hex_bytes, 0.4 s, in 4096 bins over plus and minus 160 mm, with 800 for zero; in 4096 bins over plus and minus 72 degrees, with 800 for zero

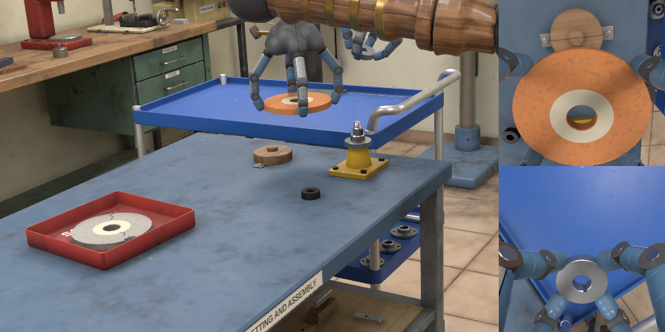R 253 381 2027, -26 92 29, 85 36 -39, 52, tips 0 -36 178, 36 0 178, 0 36 178, -36 0 178. L 72 438 1783, -1 100 1, -8 -1 100, 142, tips 0 81 179, 81 0 179, 0 -81 179, -81 0 179. Camera 585, -2 31 95, 100 8 0

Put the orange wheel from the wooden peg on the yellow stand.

8007FF800800800800CF4800800800800800800800800800800800800485543811800800800595800800800800800800800800800800800800
